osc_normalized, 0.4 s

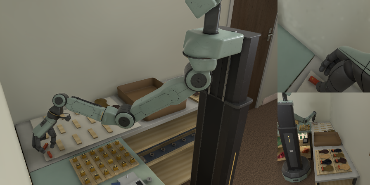R 702 -409 64, -1 0 -100, 100 7 -1, 28, tips 19 33 149, 31 80 150, 8 80 150, -13 48 79. Base. Camera 821 688 879, -47 -75 -45, -84 54 -2

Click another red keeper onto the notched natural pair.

[0.003, 0.001, -0.201, 0.000, 0.000, 0.000, 0.51, 0.000, 0.000, 0.000, 0.000, 0.000, 0.000, 0.000, 0.000, 0.000, 0.000, 0.000, 0.000, 0.000, 0.000, 0.000]
